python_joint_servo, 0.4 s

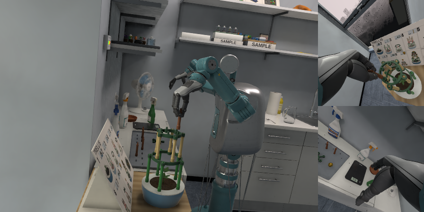R joints 86 66 -36 132 81 -107 55, 410 -290 347, 0 0 -100, 100 0 0, 96, tips 15 -12 123, 21 106 124, 4 106 125. L joints 97 85 -45 71 57 -97 19, 394 705 380, -2 0 -100, -70 -72 1, 3, tips 15 -36 126, 22 -55 125, 4 -53 123. Torso joints 283. Base. Camera 420 1710 607, 6 -98 -20, -99 -8 12
right.servo_j([1.503, 1.152, -0.631, 2.296, 1.411, -1.868, 0.964])
right.gripper.move(0.096)
right.move_thumb(0.015, -0.012, 0.123)
right.move_index(0.021, 0.106, 0.124)
right.move_middle(0.004, 0.106, 0.125)
left.servo_j([1.698, 1.479, -0.788, 1.239, 0.995, -1.695, 0.325])
left.gripper.move(0.003)
left.move_thumb(0.015, -0.036, 0.126)
left.move_index(0.022, -0.055, 0.125)
left.move_middle(0.004, -0.053, 0.123)
torso.move(0.283)
base.move(0.000, 0.000, 0.000)

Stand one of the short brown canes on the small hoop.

left.servo_j([1.660, 1.494, -0.805, 1.242, 1.022, -1.674, 0.335])
left.gripper.move(0.000)
left.move_thumb(0.014, -0.045, 0.123)
left.move_index(0.021, -0.051, 0.124)
left.move_middle(0.005, -0.047, 0.120)
